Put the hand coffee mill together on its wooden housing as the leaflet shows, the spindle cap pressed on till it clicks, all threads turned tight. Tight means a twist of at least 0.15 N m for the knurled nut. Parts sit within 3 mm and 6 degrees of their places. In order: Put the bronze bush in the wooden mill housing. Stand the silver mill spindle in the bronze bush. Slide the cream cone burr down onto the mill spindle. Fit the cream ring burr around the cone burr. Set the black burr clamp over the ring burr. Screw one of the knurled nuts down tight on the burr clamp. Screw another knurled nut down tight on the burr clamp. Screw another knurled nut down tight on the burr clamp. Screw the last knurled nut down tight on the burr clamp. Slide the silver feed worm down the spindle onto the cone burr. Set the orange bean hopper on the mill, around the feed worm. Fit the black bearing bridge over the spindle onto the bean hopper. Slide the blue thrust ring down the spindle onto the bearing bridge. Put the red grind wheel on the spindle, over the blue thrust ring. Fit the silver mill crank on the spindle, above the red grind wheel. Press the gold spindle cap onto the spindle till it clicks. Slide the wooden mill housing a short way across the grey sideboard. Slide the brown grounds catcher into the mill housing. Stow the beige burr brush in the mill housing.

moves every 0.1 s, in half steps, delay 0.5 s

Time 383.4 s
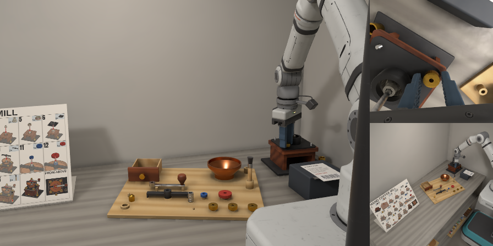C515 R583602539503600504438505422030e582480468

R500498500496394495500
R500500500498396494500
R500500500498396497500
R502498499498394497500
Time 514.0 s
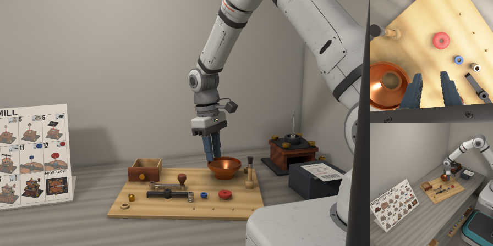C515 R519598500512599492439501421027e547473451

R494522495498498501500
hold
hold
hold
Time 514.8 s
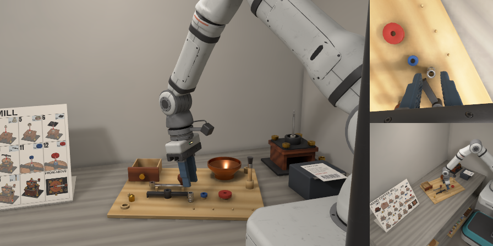C515 R503609484515598492451500413027e533478446

R500532500
R500522500
hold
R500502500
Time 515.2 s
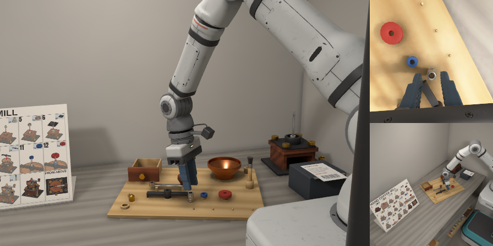C515 R504613484515598491451500413027e532479447

R500500500500500500483
hold
hold
hold
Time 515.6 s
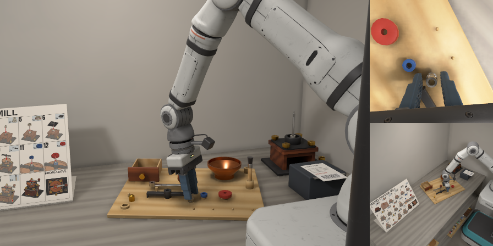C515 R504619484515598491451500413027e529484450

hold
hold
R500498500500500500496
R500498500500500500505
hold
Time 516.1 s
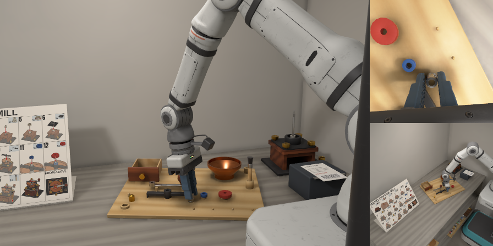C515 R504619485515598491451500413015e529484450

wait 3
R500482500
R504460502
R521438515
R541428529
R558430544
R568438552
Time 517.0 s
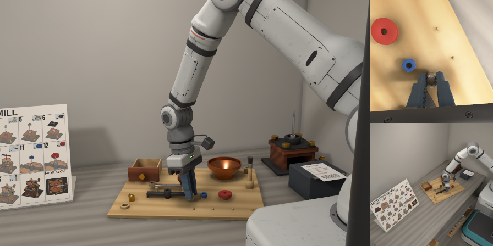C515 R504619485515598491451500413014e529484450

R574448557
R578454559
R580460561
R580460561502498499500
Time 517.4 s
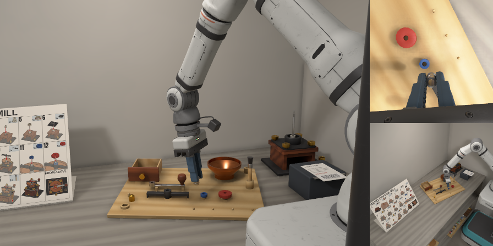C515 R511604490515599491451500413014e539475447

R581460562
R580458561
R580458561
R580460561
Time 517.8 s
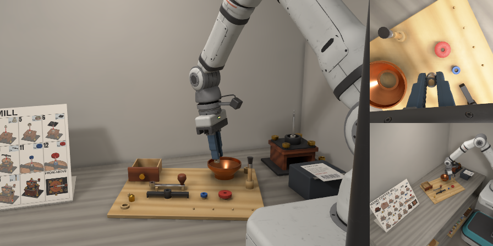C515 R528594502514599491451499413014e550470450

R580460561
R580460561
R580460561
R580460561499498498500
